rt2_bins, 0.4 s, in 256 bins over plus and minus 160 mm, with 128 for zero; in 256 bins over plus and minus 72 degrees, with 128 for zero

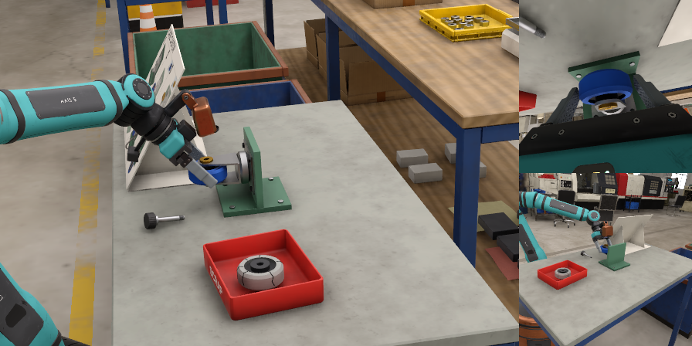R 417 177 73, 64 -8 -77, 13 99 0, 92. Camera 102 -1444 763, 23 89 -39, 96 -28 -6

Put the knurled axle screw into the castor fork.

0 114 130 131 128 128 128 27
